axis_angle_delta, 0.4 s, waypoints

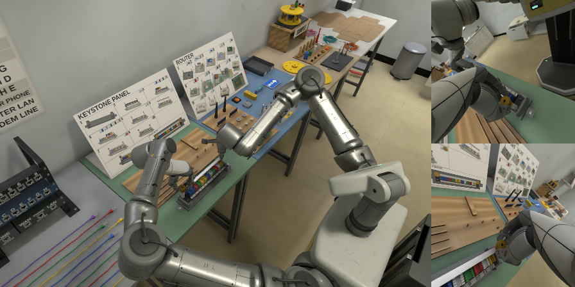R 609 -132 93, 0 2 -100, 59 -81 -1, 15, tips 16 34 134, 26 65 134, 6 65 134, -11 47 60. L 609 106 94, 1 -1 -100, 45 89 0, 16, tips 16 -34 133, 25 -67 135, 6 -65 134, -11 -47 60. Base. Camera 122 562 995, 43 -57 -71, -77 -64 5

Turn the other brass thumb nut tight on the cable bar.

right position: 0.0 0.0 0.1; rotation: -0.02 0.01 -1.00 40.7; gripper: 0.0; thumb: 0.0 3.1 -1.4; index: -0.3 -1.3 -0.5; middle: 0.0 -1.0 -0.5; ring: 0.0 -0.1 0.0
left position: -0.2 0.1 0.0; rotation: 0.01 0.01 -1.00 41.0; gripper: 0.1; thumb: -0.1 -2.4 -0.9; index: -0.2 1.5 -0.5; middle: 0.0 0.9 -0.4; ring: 0.0 0.1 0.0
base: 0.0 0.0 0.0
